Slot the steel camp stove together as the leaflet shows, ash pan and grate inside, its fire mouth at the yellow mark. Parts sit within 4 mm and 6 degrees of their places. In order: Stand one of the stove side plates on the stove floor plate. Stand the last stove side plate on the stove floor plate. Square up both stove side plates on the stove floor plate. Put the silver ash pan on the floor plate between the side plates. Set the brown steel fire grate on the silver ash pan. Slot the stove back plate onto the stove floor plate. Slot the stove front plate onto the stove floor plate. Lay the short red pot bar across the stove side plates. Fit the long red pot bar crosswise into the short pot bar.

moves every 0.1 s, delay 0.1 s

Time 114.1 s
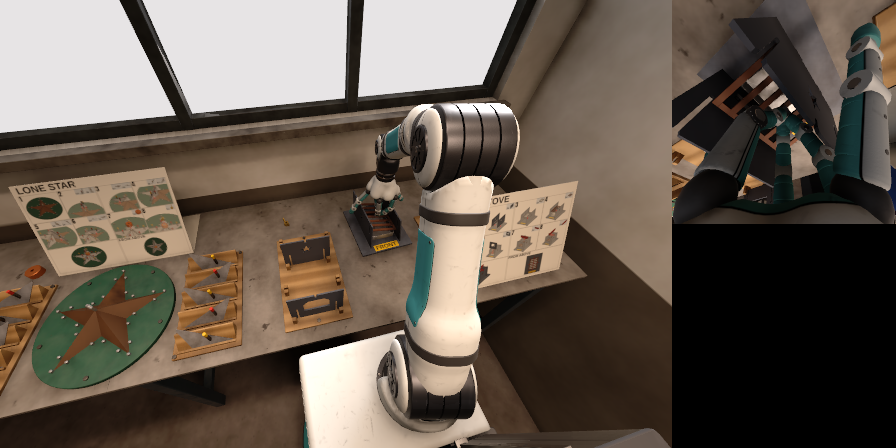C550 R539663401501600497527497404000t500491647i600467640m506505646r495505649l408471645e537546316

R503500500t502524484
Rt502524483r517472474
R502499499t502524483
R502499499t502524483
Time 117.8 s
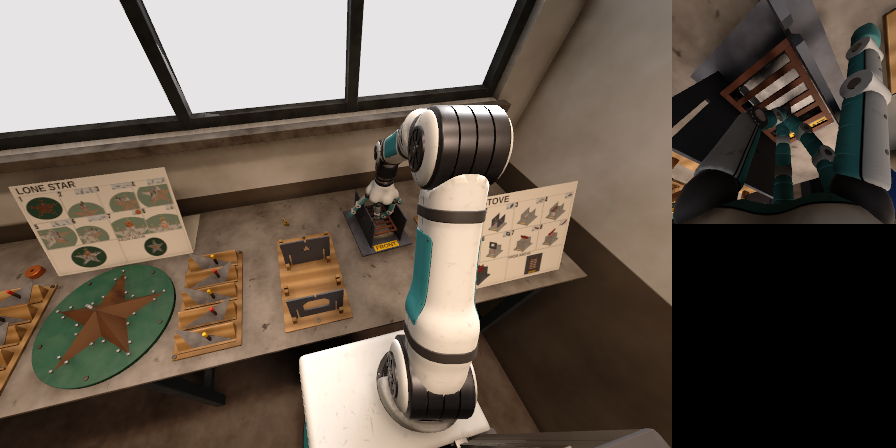C550 R539667401501600497528497404000t500491647i600467640m505505646r495504649l409471645e537547318

Rt502524483
R500500499t501519488m489487489r513478483
Rt500507497m496496497r505492495
Rt500499500m500501500r500500499
Rr499501499
Rt500500499m500500499r500501498
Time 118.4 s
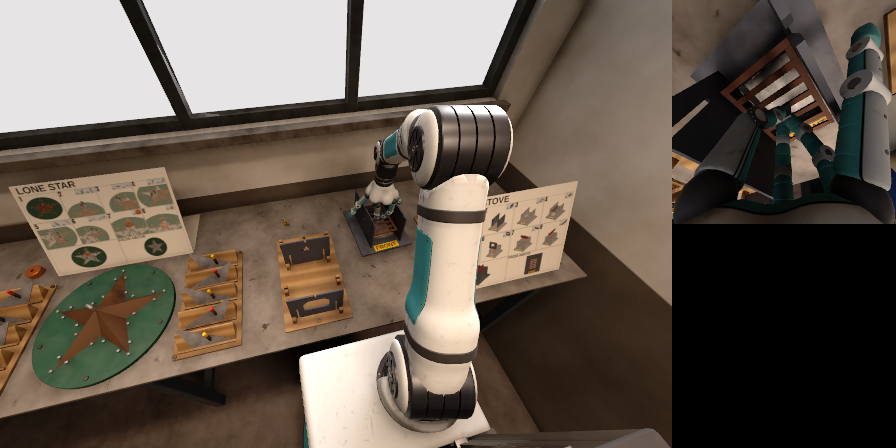C550 R538667401500600497528497404003t500489648i600467640m506506647r494506649l409471645e537547318

Rt500500499m500500499r500501498
Rt500498499m501502499r499502498
R501499499t500494499i504499497m503505500r497506499l493498496
Rt500490499i507498495m505508501r495509500l488496492
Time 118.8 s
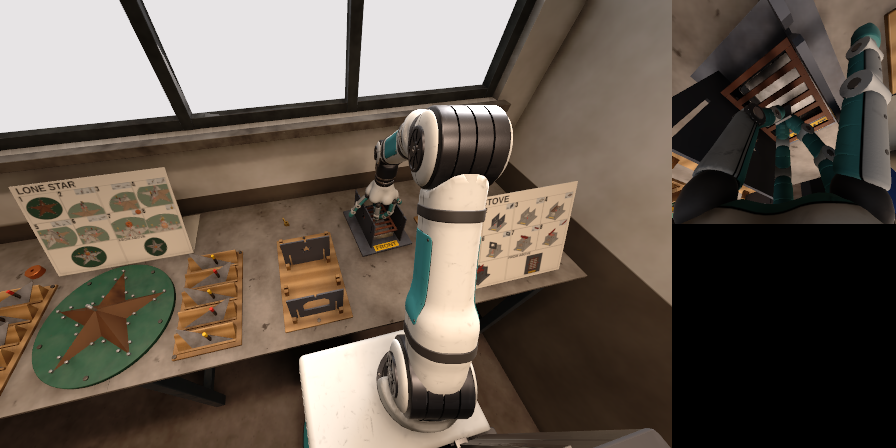C550 R538667401500600497528497404006t500488647i600467640m507508646r492508647l408471645e537547318

Rt500494500i510497492m504507501r497507500l487495492
Ri509497492l488495491
Ri504499496l489496491
R501498499i504499496m500501500
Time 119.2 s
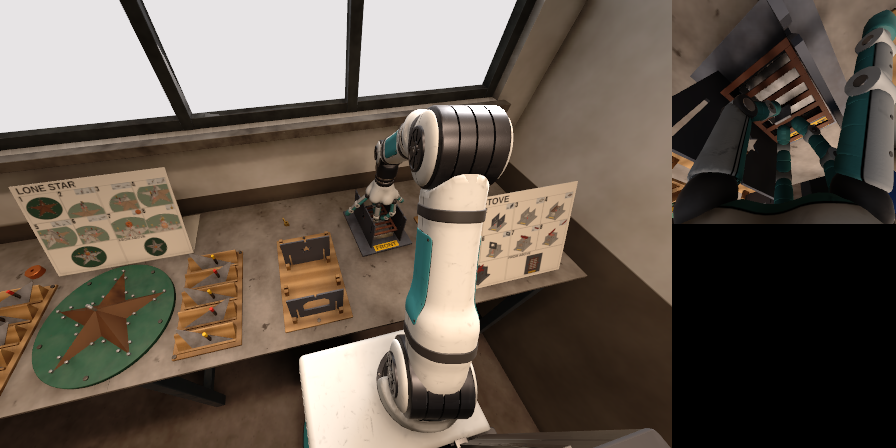C550 R539667401500600497528497404021t500480647i609465633m511515647r489515647l394465635e537547318

R501492499
R500484499i504499497
R500478499i504498496
R501475500l499500499
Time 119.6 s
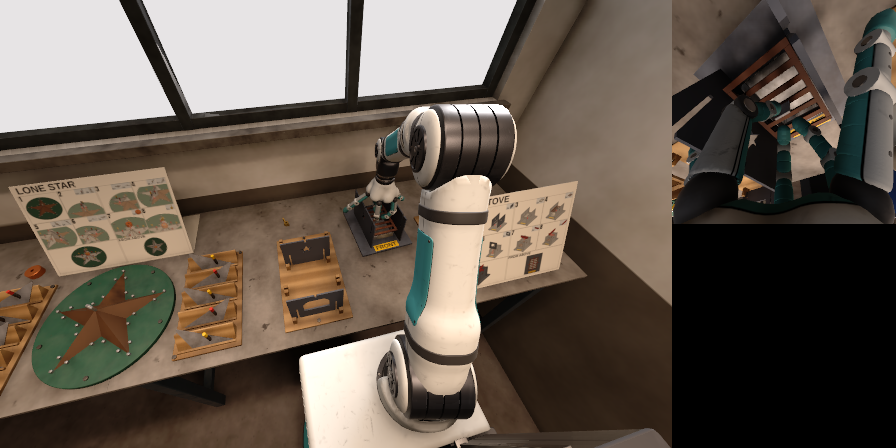C550 R539664401500600497528497404022t500480647i609465633m511515647r489515647l388464630e537546317

R501474499i503499497
R501475499
R500478499
R500483500
